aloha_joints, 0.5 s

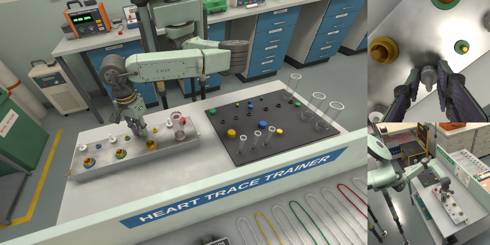R joints -20 100 79 112 77 96 -53, 582 -271 72, 0 0 -100, -66 -75 0, 24. Torso joints 605. Base. Camera 1040 -175 521, -69 11 -71, 26 96 -11
[-0.347, 1.743, 1.382, 1.955, 1.342, 1.678, -0.917, 0.20, 0.605, 0.000, 0.000, 0.000]

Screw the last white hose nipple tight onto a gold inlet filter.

[-0.345, 1.711, 1.364, 1.958, 1.362, 1.704, 0.139, 0.12, 0.606, 0.000, 0.000, 0.000]
